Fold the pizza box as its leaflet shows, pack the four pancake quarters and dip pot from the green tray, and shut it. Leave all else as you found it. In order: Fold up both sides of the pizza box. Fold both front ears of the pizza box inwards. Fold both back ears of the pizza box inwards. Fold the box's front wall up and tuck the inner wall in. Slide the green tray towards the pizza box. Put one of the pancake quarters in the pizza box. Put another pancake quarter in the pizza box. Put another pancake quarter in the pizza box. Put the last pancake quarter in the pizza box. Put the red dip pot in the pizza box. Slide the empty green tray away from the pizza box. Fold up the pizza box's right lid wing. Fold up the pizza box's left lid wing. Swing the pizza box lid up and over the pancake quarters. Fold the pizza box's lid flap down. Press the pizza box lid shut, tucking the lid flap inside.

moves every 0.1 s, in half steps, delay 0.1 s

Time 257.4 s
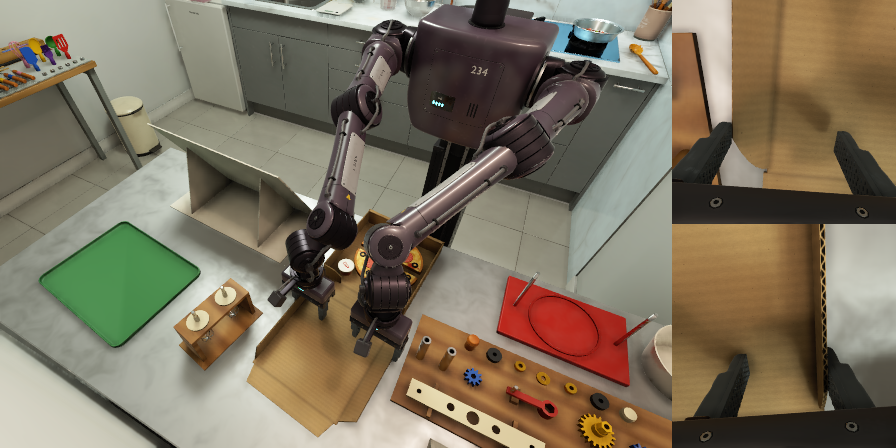C547 R486688354500600499416501554060e511599427 L523684331500600500416500554084e580590380

L516514492505500506500
L508520498503500507500
L496518506503500505500
L490508511
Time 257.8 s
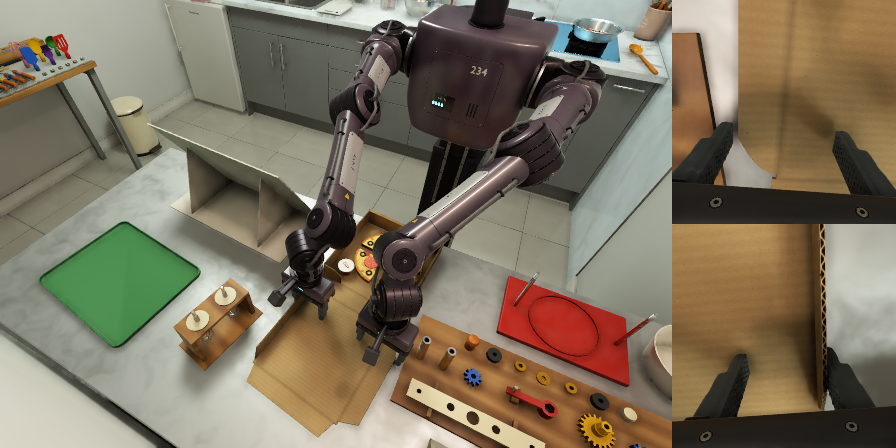C547 R486688354501600499416501554060e510599427 L525687330495600503416495554084e584591377

L486496513
L488486512
L485478516
L482474517503500505500
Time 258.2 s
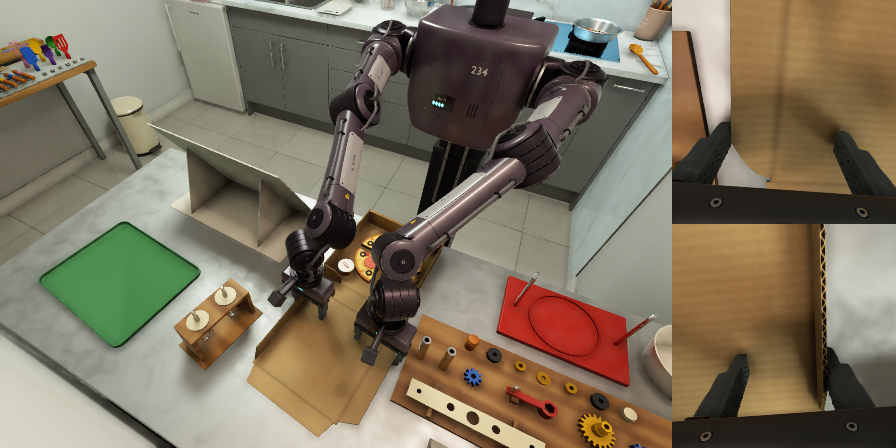C547 R486688354501600499416501554060e510599427 L524687331495600503416494553086e582592378

L479474521506500508500
L475474522509502514500
L473476523512502516500
L471480524513502518500
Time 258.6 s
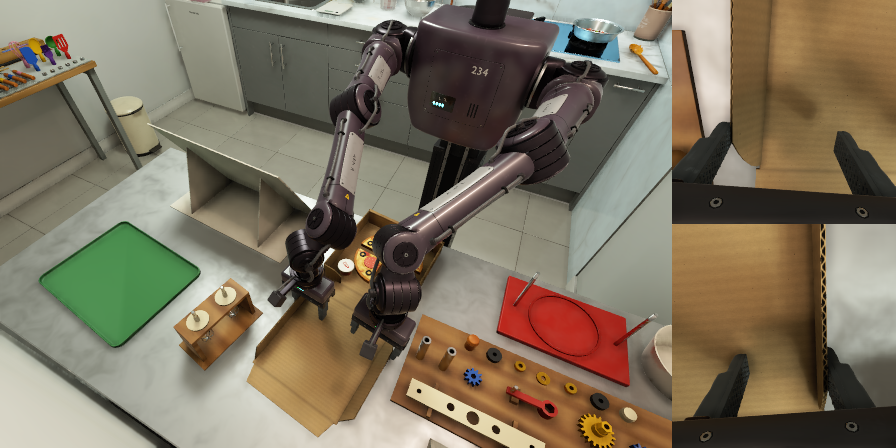C547 R486688354500600499416501554060e510599427 L521682332490599505416489553086e585588376

L471488524510502517500
L471498524509502514500
L473506523507502510500
L473512523
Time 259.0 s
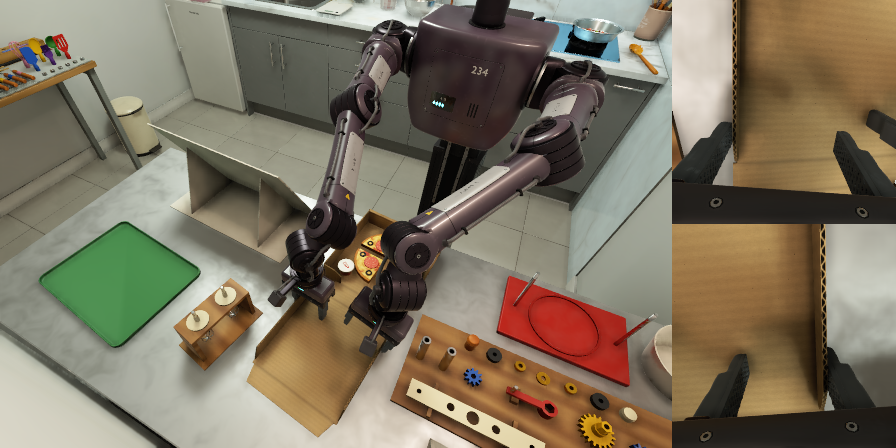C547 R486688354500600499416501554060e510599427 L517679335480597512418477552085e588587374

L480512518
hold
L495506509
hold
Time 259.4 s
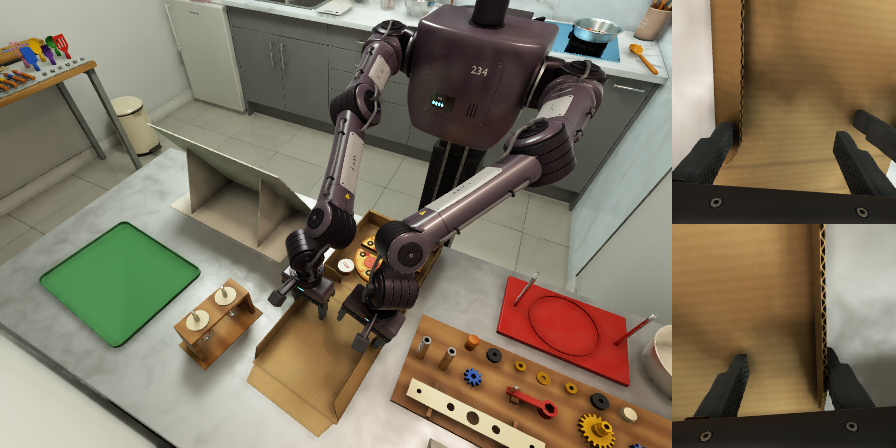C547 R486688354500600499416501554060e510599427 L513680337479597513418475552085e587589375

hold
L504498498
L511494491
L517496485498500496500
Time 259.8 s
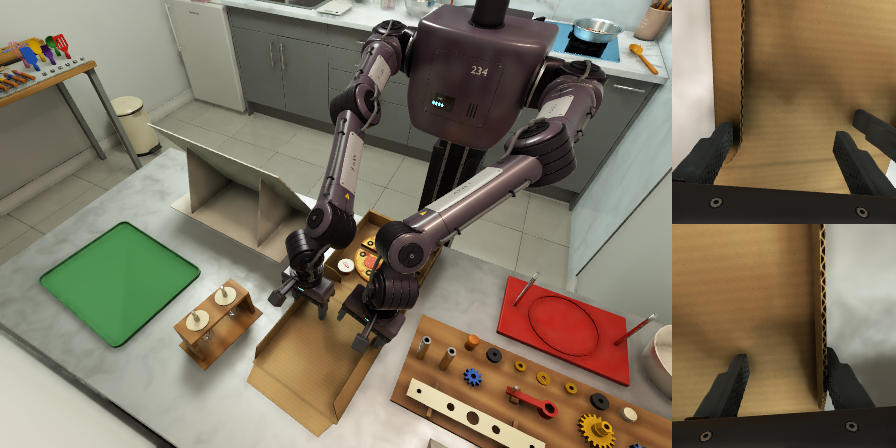C547 R486688354500600498416501554060e510599427 L514680337479597513419475552084e587589375

R503510512 L520502486494500492500
R497498512 L523508487491500486500
R489480514 L527514483487500486475
R487452515 L522510470473498499500
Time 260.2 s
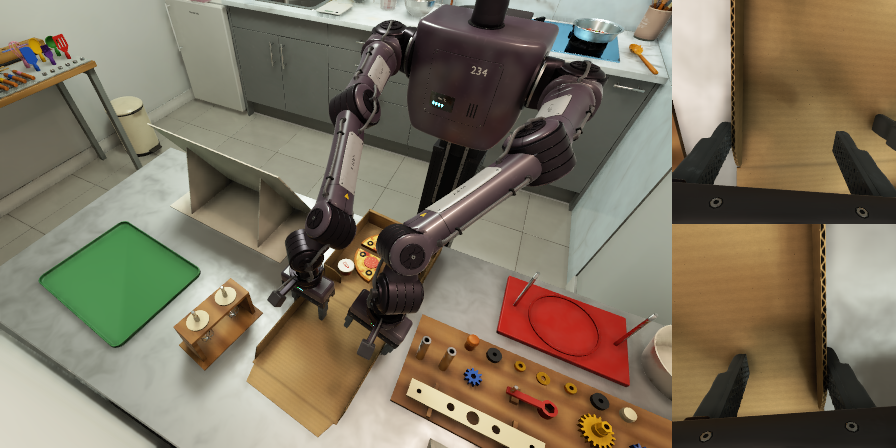C547 R486688354501600499416501554060e510598427 L518680333485598510417482553084e585589376

R493432514 L515500456459496512500
R500446524499502503497 L509492456459494517500
R508468532492500506500 L500494467470496516500e539506480
R508478532486500509500 L492498473476498515475
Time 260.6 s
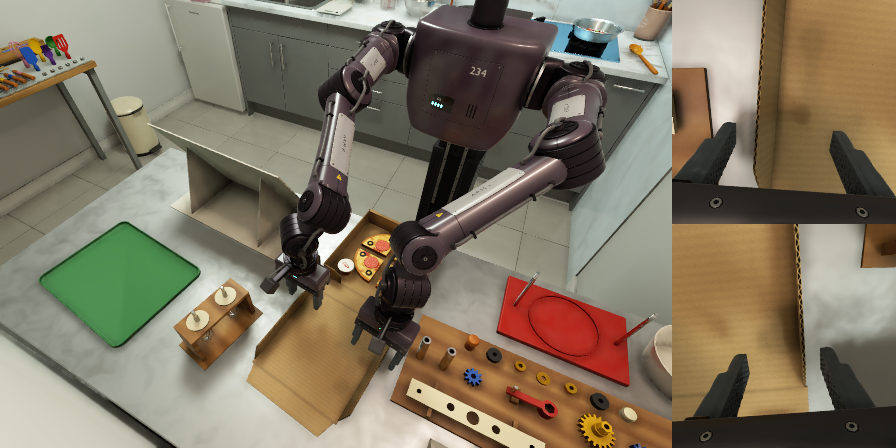C547 R484677356499600499416500554060e503588429 L521682324481597485416492554072e596585370

R509478529483500510500e427476551 L488500479479498512500
R513482527483498510496e442486546 L489498481479498512493
R516482535480498514500e443490553 L491500476478498515500
R523486545473500517500e435504565 L487500473477496517500
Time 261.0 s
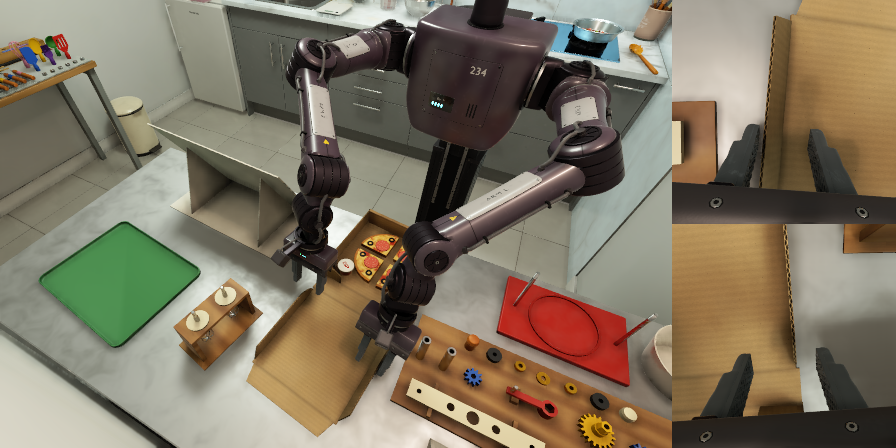C547 R485673361491599487416500554053e485580442 L518681319472591469416492554040e602586367

R527484549467500520500e436520571 L484500470474496521500
R529486559468500521495e449524565 L479500470474498521495
R537490575468500521500e460516560 L479500464474498521500
R549498587471500518494e473506546 L479500464477496517500
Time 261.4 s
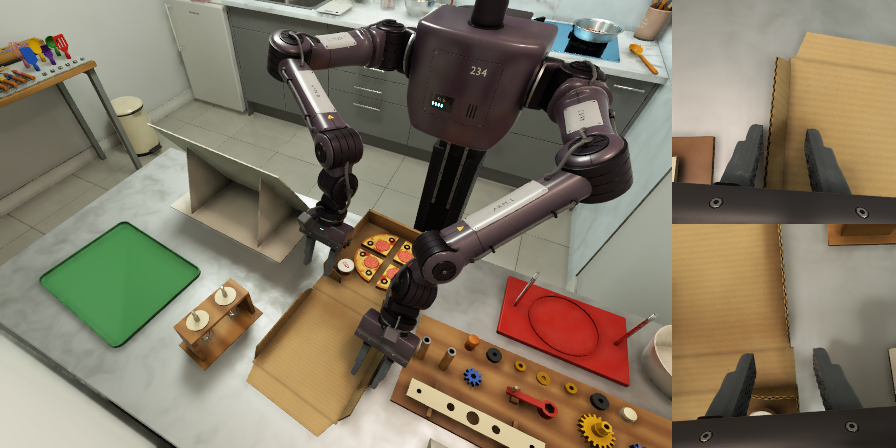C547 R490669372477591465416500554048e471582457 L515682312461579452416490554035e605589366

R556508593483498510500 L483504468485498511500
R557514595492498506494 L483504473493500508495
R557518595494500505500 L484504474494500507500
R556518593494500505494e510512478 L485504476494500507500
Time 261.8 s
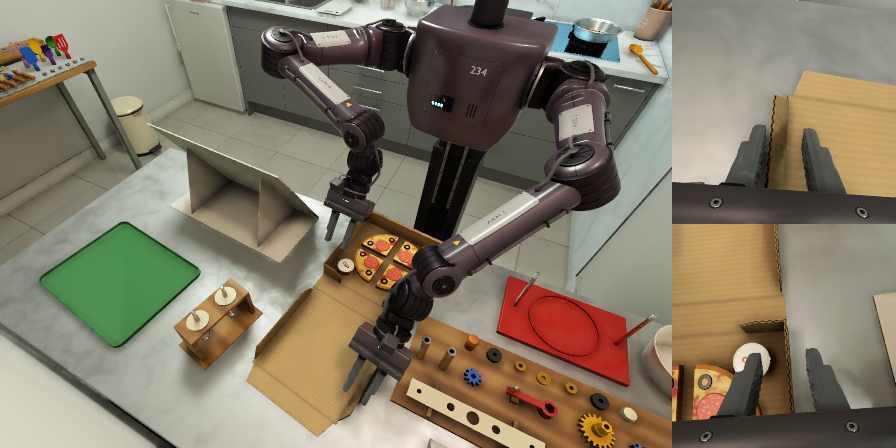C547 R501670392469582451416500554036e467584465 L510682304454568443416489553030e603594366

R557518595494500505500e530490446 L484504474494498507500
R546514576495500504500e542478432 L489504481496498506470e484538509
R524506537e527488459 L498500490
Re508494490
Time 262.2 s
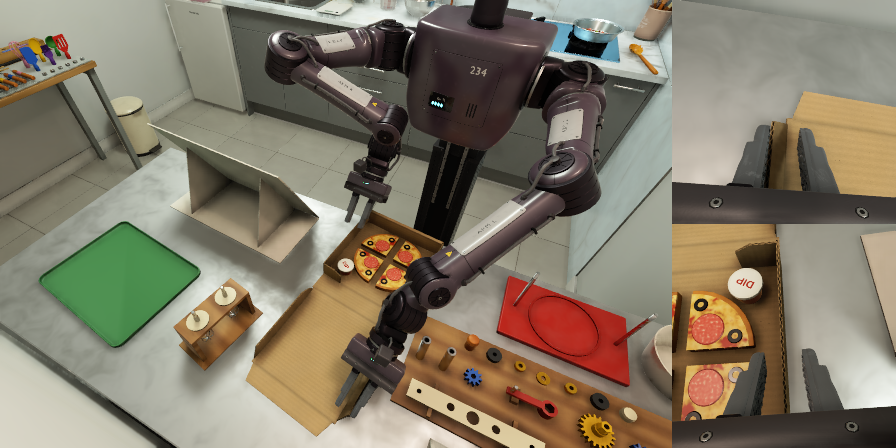C547 R512674411467578447415500553030e472583456 L506684299452564440416486553016e600600368

hold
hold
R501498502
hold
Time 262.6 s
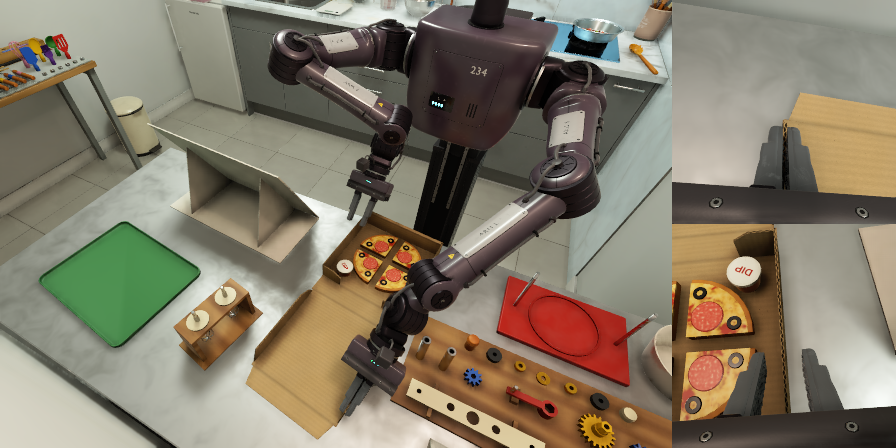C547 R513674412467578447415500553030e474582454 L506683298451563440417486553002e600600368

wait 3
R502498499
hold
R502498499
hold
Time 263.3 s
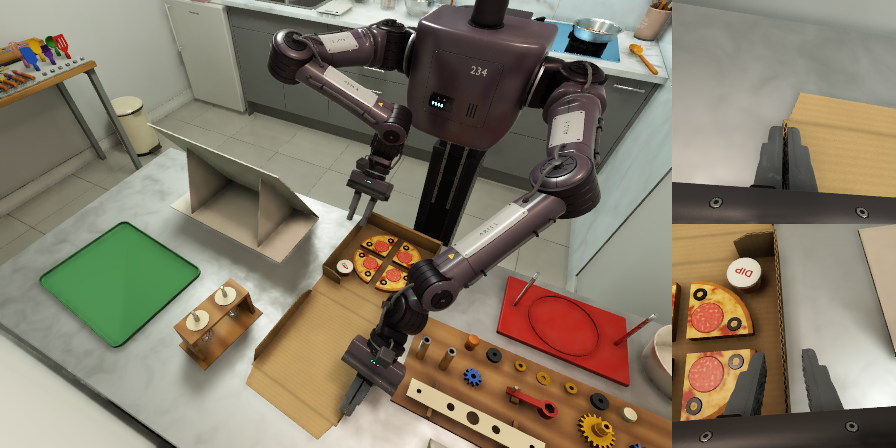C547 R513674412467578447416500553030e474582454 L506683298451563440417486553002e600600368

hold
R506516504500500500496e509498487
R508530507500500500492e517502475
R510534507e514512478
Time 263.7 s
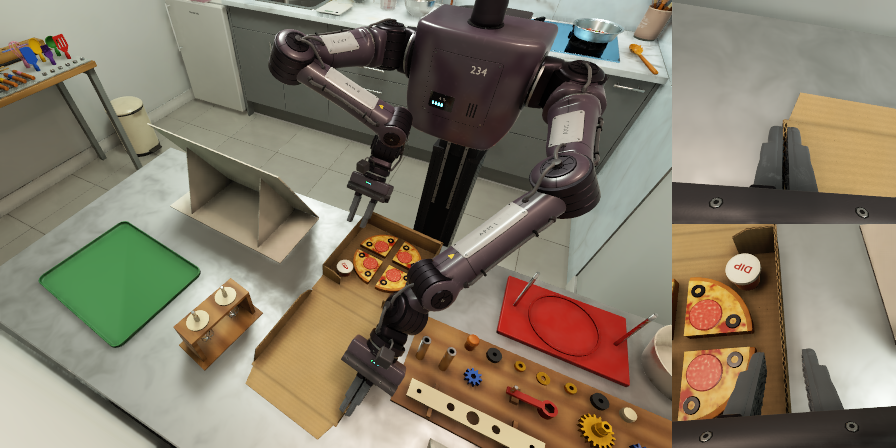C547 R513677412467578447416500554030e474582453 L506683298451563440417486553002e600600368

R507532506e506518489
R504520505
R502506504
hold
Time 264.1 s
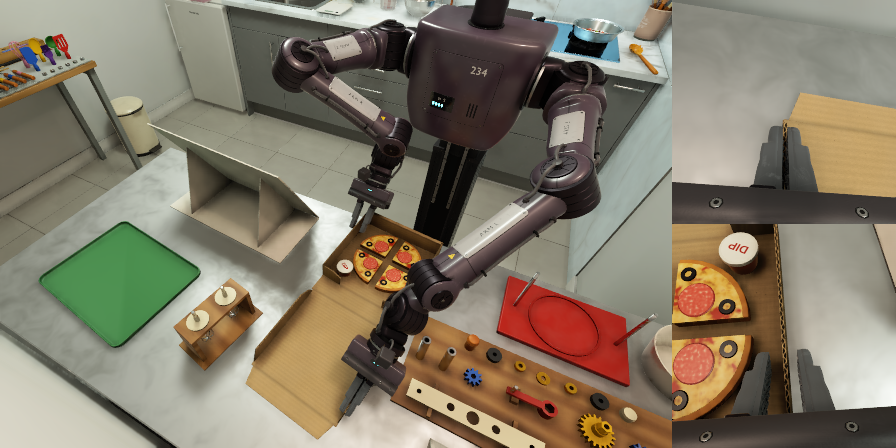C547 R514682413467578447416500554022e477584450 L506683298451563440417486553002e600600368

R503498501500500500478
hold
hold
L502502504
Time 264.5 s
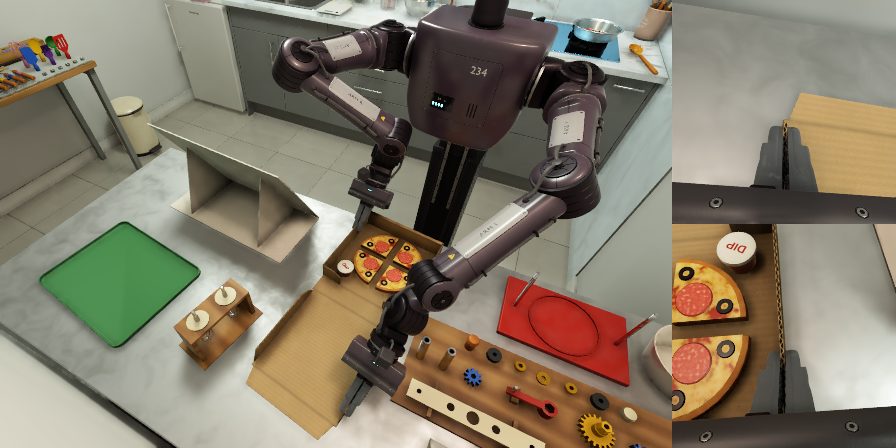C547 R514682413467578448416500554002e477584450 L506683298451563440417486553002e600600368

L502500504
L504486505498500501500
R502500499 L508468507495502503500
L510448513498504501500
R502502499 L511434519504506498500
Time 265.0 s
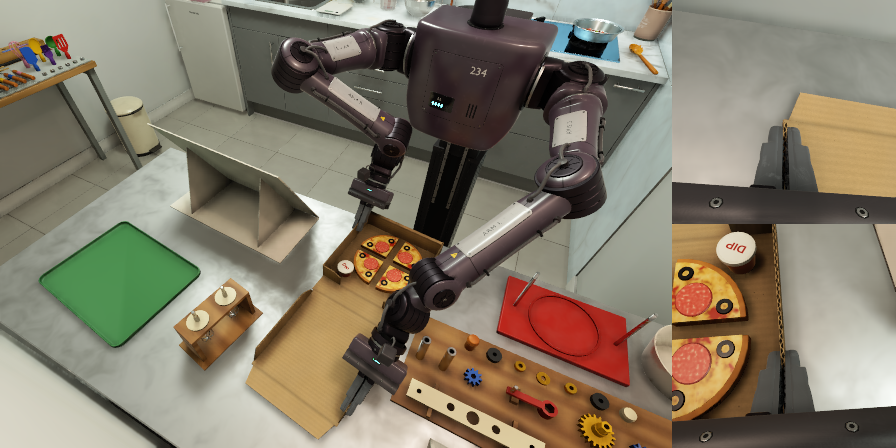C547 R514682413467578447415500553002e477584450 L507680298450561438417486554002e603598367

R497502493498502501500 L510424522512510492500
R491500484 L510418522519512489500
R480500472497502503500 L508416518522516485500
R473500460494502507500 L507418515523516483500
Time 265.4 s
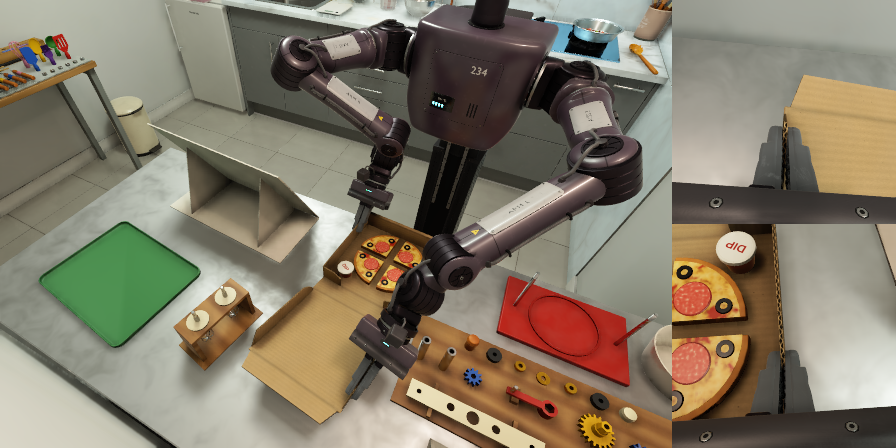C547 R514682411467578447415501553002e475584451 L509665301449566445419486558003e610587364

R462500447487502510500 L509418514520516482500e484446512
R455502435480502514500e493506508 L510418517518518481500e475444518
R450500426476502515500e494510507 L516424526517516475500
R448500425476502515500e502500495 L524432537516512468500
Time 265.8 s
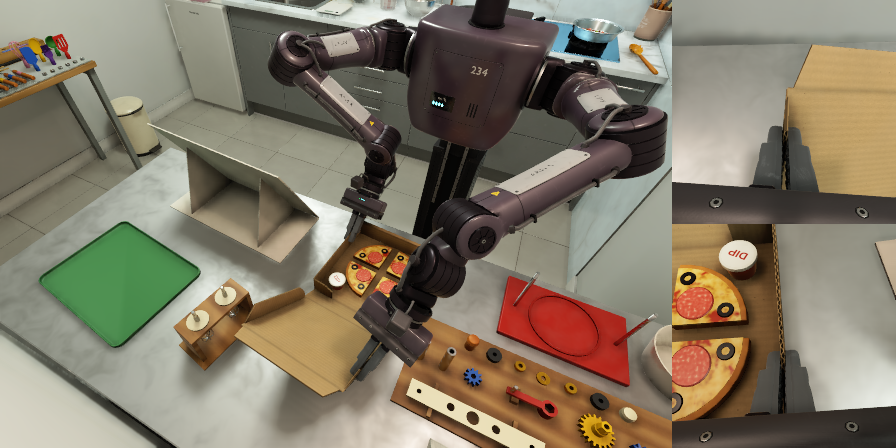C547 R507682401464572441415500553003e474583454 L511647303451578460425486565003e609575366

R448502425478504515500e510500489 L532448556515508465500
R451502432484504512500e509502487 L541466569513502466500
R462502447488502508500e505502496 L546488576510494473500
R473504460e501504497 L547508578503484483500
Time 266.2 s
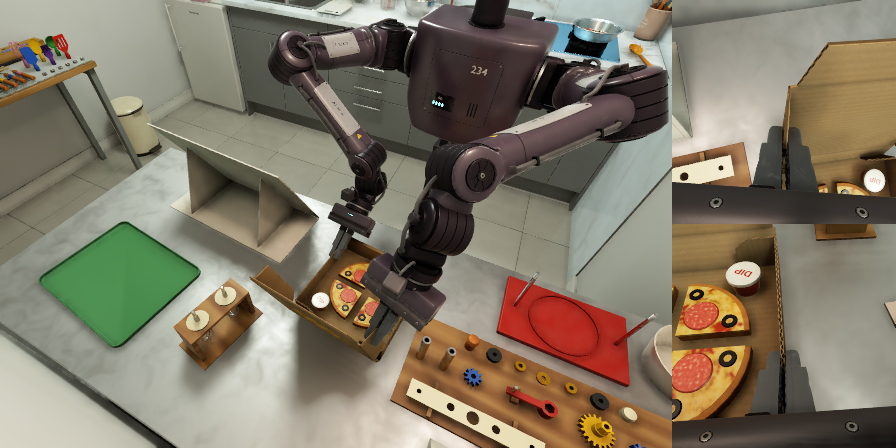C547 R498681386457560433416500554003e474583453 L517634313467589470427496568003e605563371

R481504469e498510501 L545522578497478495500
R487504477e496512502 L540530576495476504500
R489506481e499510503 L535538572491476515500
R491506484e499510498 L531542567488478521500
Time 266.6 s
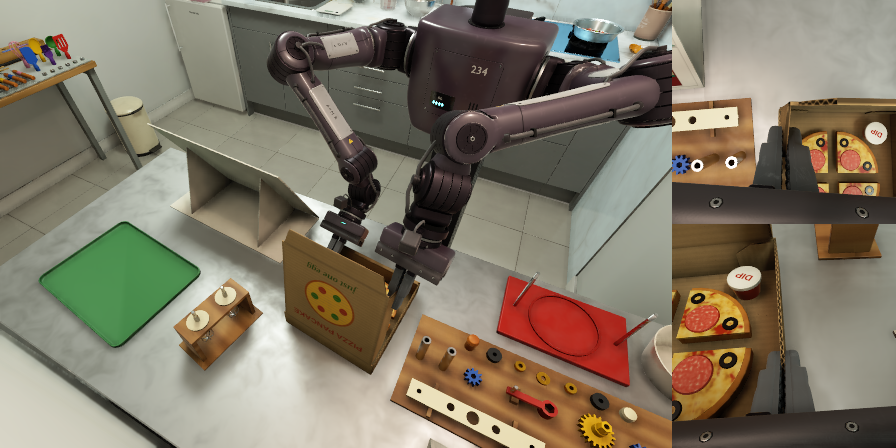C547 R493681380456558431415499553002e473583455 L526636329475589462417501556003e615558371

R492506488e498512501 L528544562486484522500
R493508490e497516499 L528544555484492523500
R494508492e498518505 L523542549483498521500
R493508494e495520504 L520540544484500518500
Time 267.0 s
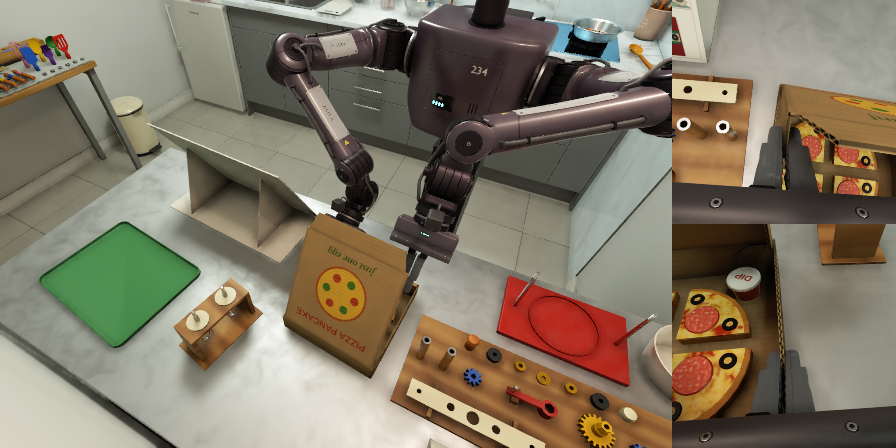C547 R492681378457557430415499552002e472584456 L533644341468578446411495545002e623561368

Re498518501 L516542539483502516500
L514546535483504516500
L512550530483504516500
L513552527483504516500
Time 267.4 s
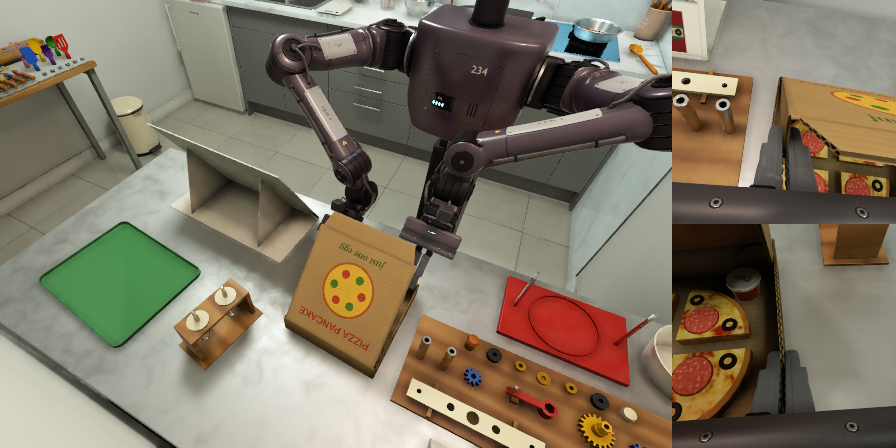C547 R492681377458557430414500552002e471585457 L538653348460563433411493546002e621566366

L511556524481506515500
L509554520480506514500
L507534515491504509500
L504512509500502504500
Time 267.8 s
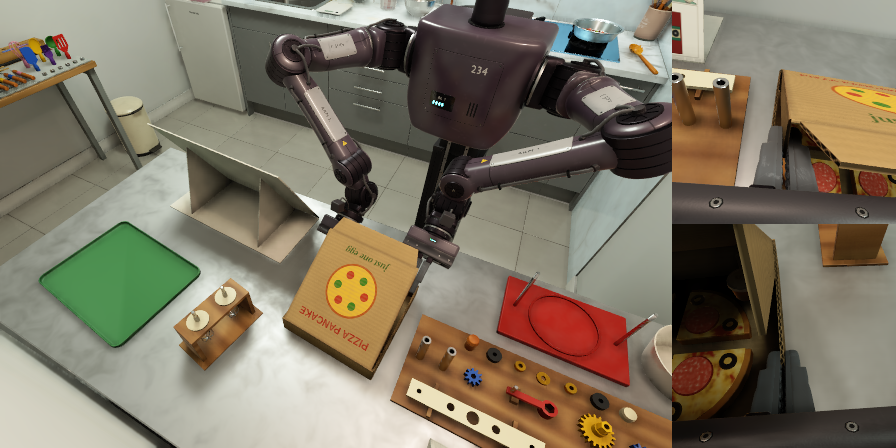C547 R492681377457557430415500552002e471586457 L540664352453546425413493549002e615577364

hold
L502502508
hold
hold
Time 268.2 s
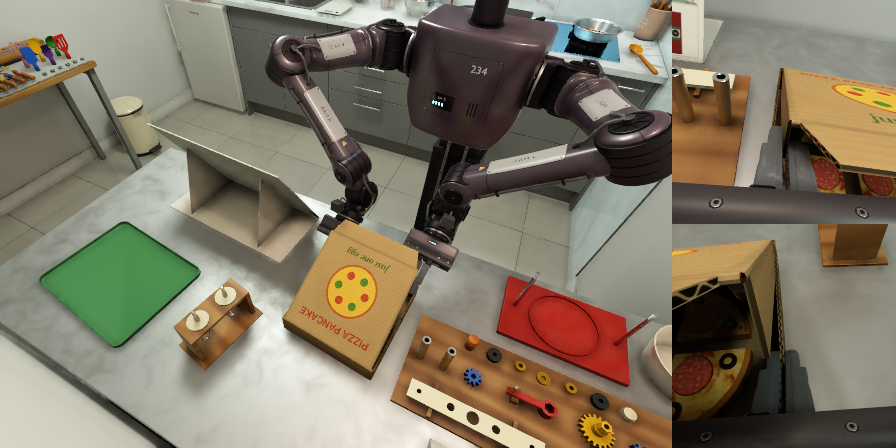C547 R492681377457557430415500552002e471586457 L540665352453544424413492549002e615578364

R496508500500504500518
hold
hold
hold
hold
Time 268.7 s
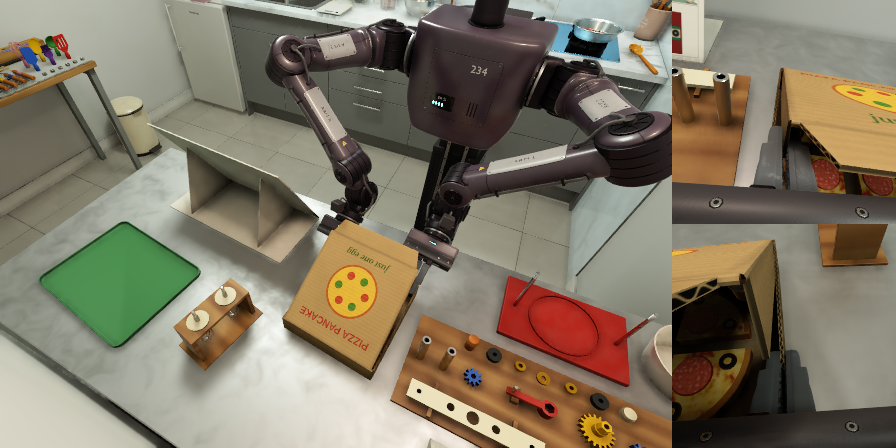C547 R492682377457557430415500553010e471586457 L540665352453544424413492549002e615579364

hold
R503492507
R511462533500498500500
R512432560500494500504
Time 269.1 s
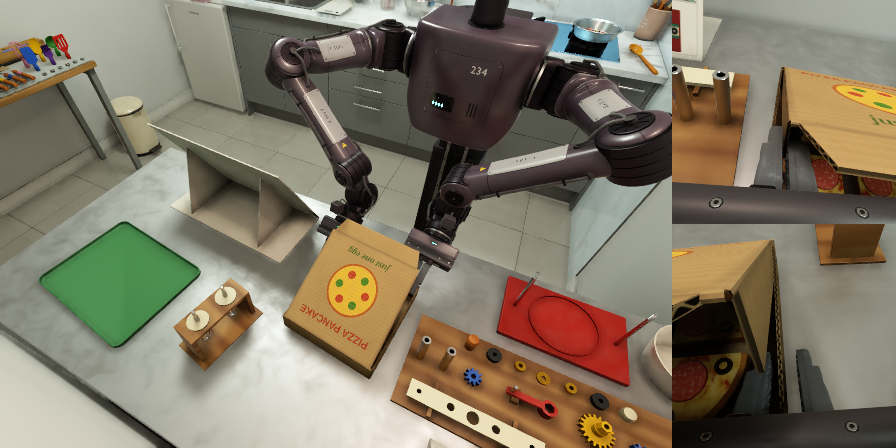C547 R492681378456557431415500553020e471587457 L540665352452545424414491550002e615578364

R492420570502494499500e458464596
R472420564503498497509e453486623
R474410539506500495500
R486400509511500495524
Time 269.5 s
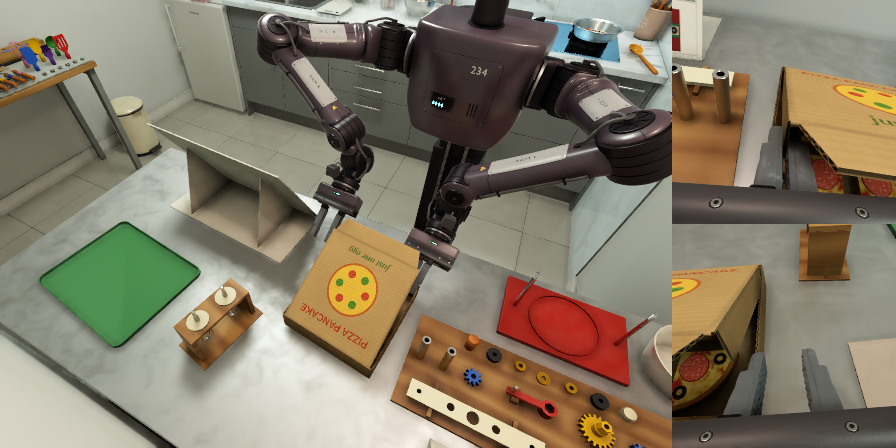C547 R489664391459559431414500551029e463581477 L540665353452545425414491550002e615578364

R496408467515500493500
R503426430516502492529
R507454404516502491500e534462416
R510484392514500491514
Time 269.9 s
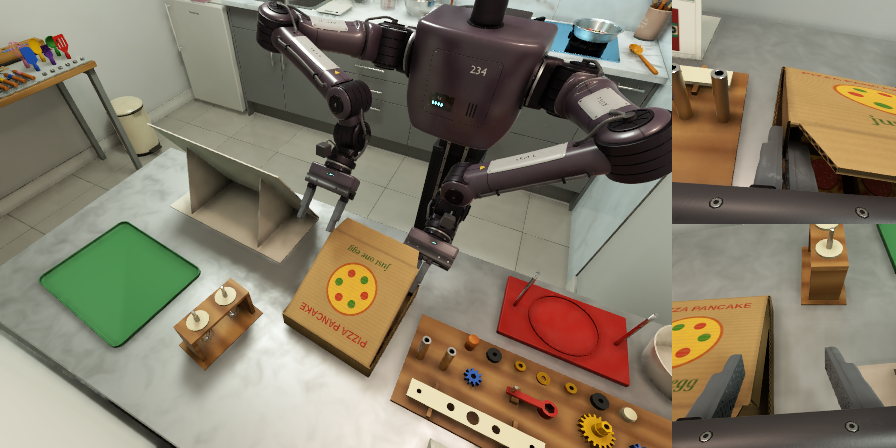C547 R488646382463568437414500551072e464574478 L540665353452545425414491550002e615577364

R508514388511500495500
R508536393507500497507
R509546395505500496500
R507548396505500496508
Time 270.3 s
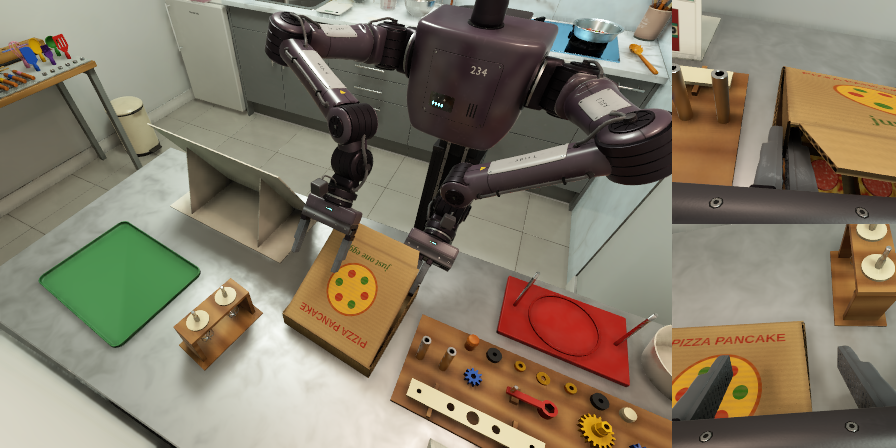C547 R489650357466575443414500551088e472574458 L540665353452545425414491550002e615577364

R507548396505500497500
R508548397504498498507
R506544409504498498500
R503536421504500498500
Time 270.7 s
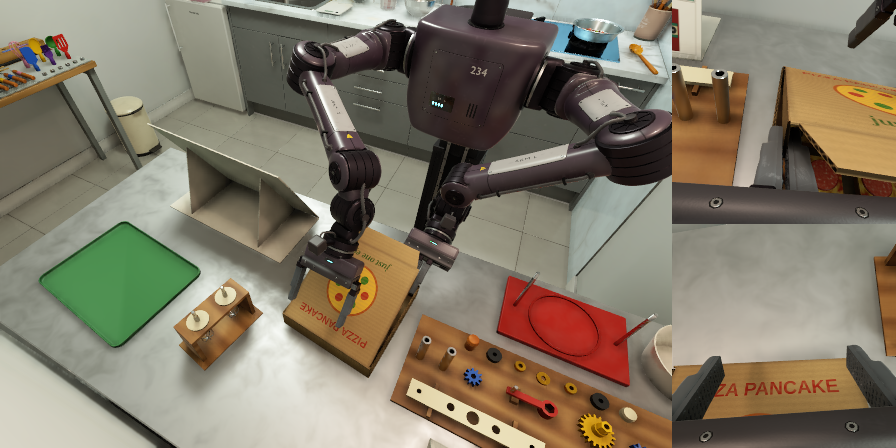C547 R491661334468579447414500551103e486582441 L540665353452545425414491550002e615577364

R502530433502500499500
R502518462
hold
hold
